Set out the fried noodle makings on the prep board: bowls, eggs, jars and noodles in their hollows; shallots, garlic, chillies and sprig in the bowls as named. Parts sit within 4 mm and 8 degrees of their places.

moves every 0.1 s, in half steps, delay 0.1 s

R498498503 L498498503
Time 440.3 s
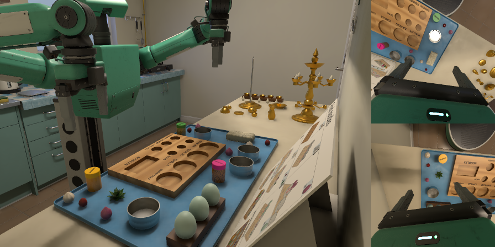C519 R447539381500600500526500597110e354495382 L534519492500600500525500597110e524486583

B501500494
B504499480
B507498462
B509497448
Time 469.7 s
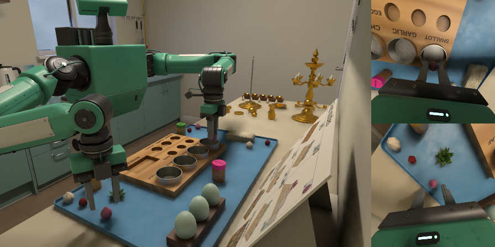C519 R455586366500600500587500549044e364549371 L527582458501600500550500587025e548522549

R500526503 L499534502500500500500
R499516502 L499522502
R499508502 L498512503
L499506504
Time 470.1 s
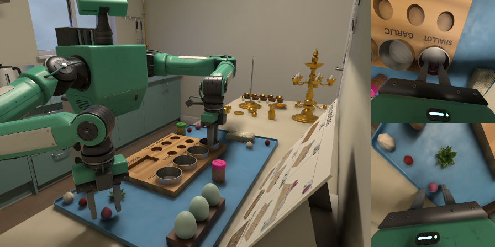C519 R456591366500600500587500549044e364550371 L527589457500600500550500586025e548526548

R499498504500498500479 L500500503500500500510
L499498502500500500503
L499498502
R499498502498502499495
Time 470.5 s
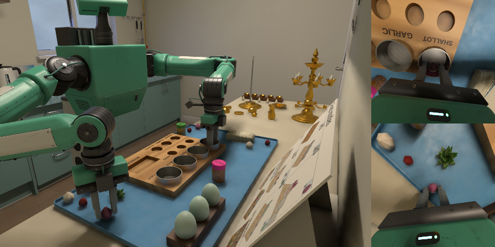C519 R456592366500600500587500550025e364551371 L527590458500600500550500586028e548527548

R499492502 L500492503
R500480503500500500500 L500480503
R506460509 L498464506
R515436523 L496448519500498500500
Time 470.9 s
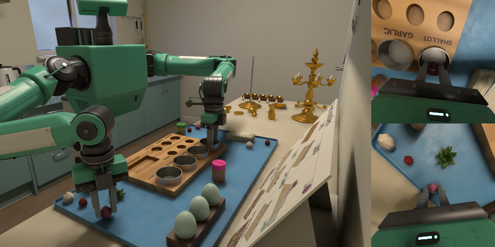C519 R456590366500600500587500549025e364550371 L527588457500600500550500586028e548526548

R527428544500502500500 L493444540498492499500
R542448565500506500500 L493464571498486499500
R554472579499508502500 L488488598500480500515
R561488583499510502500 L487498607502474501500
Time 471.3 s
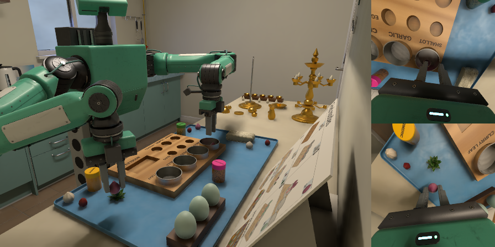C519 R461578375501600500588500548025e373552370 L525578466501600500545500589028e549521557

R561496586500512500500 L485498610502472501500
R560500588501516498500 L483498611500472500500
R558498587501516498500 L483500611500472500500
R559498585500516500500 L485500610499472502500
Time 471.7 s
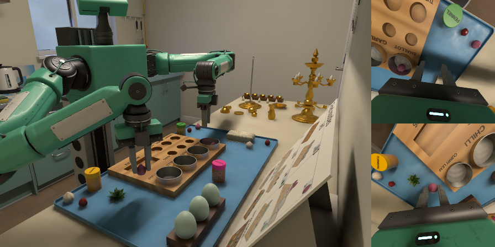C519 R475577393500600500592500539025e393560371 L522578489501600500527500596043e551521578

R561498586500516500500 L485504610500472503500
R559498585500516500500 L487518607502474501500
R559498585501518498500 L487528592502480501500
R559498585501518498500 L489528563500488500500
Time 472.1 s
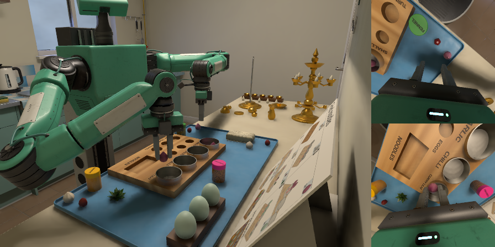C519 R488577412499600500596501527025e413561375 L519580512500600499507501600043e547523601

R559500585501516498500 L494522533500494500500
R561500583498516499500 L496512512
R559498582498516499500
R559498585501516498500
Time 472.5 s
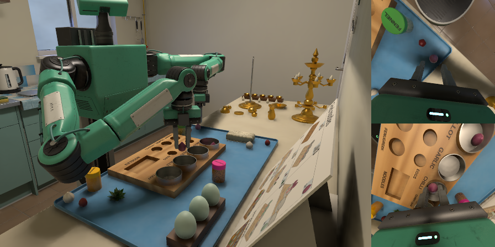C519 R501577430500600499599501515025e432562383 L517585521500600499501501600043e543526611

R558498584501514498500
R558498584501512498500
R556500583501510498500
R550504574501508498500
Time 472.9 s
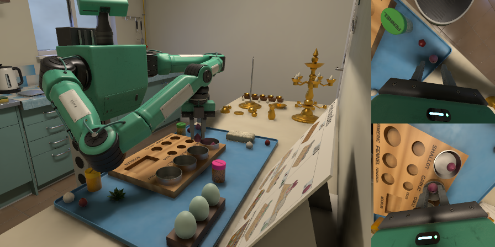C519 R514577449499600500600501504025e450561395 L517585521500600499501501600043e543526611

R541506559
R524506535500502497500
R508506516
R499502504
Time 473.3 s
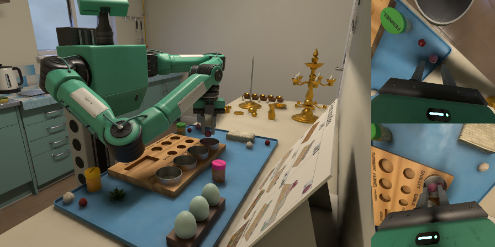C519 R523579462500600499600500500025e460560405 L518585522500600499501501600043e543526611

hold
hold
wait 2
R498504499 L497502500
R500520500502500501500 L496514499501498498500
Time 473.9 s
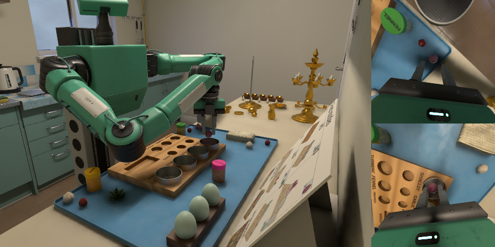C519 R523579463500600500600500500025e460560405 L517585521500600499501501600043e543526611

R502534501 L493524500
R501538498 L494528498
R498534499 L496526499
R497524500 L497518500
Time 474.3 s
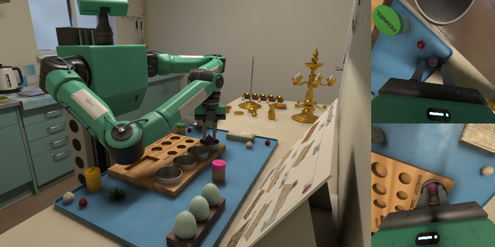C519 R524586463500600500600500499025e459563405 L517590521501600500500500600043e543528610

R497512500 L498508499
L498502499
R497500498500500500510 L497500500502500501479
R497498498500500500504 L497498500
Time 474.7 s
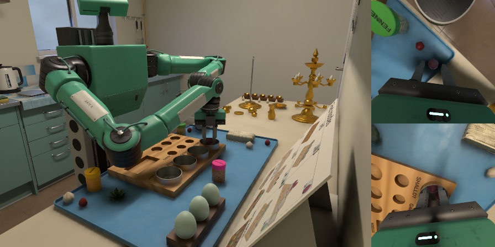C519 R524589463500600500600500500025e458564405 L517593521501600500500500600043e543529610

R497498500
hold
R497492500
R498480499 L498498499498500499495
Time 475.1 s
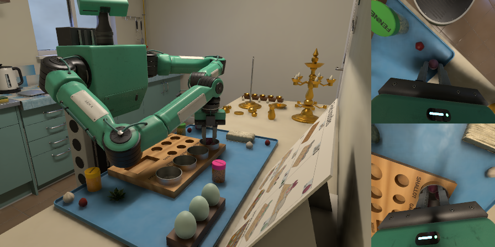C519 R524589463500600500600500500025e458564405 L517593522500600501500499600026e543530610

R495462496
R487442493
R474438481
R449458461500504500500
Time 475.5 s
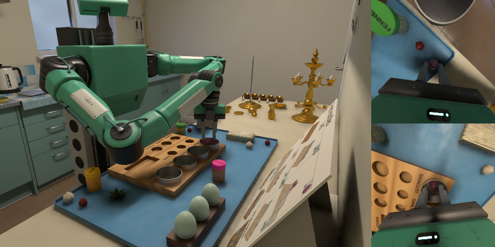C519 R523582462500600500600500500029e459561404 L517593521500600500500500600026e543530610

R428484446500506500513 L497492498
R417496435502508501500 L497480498
R412498434502510501500 L498462489501498498500
R412500434500514500500 L499438467501494498500
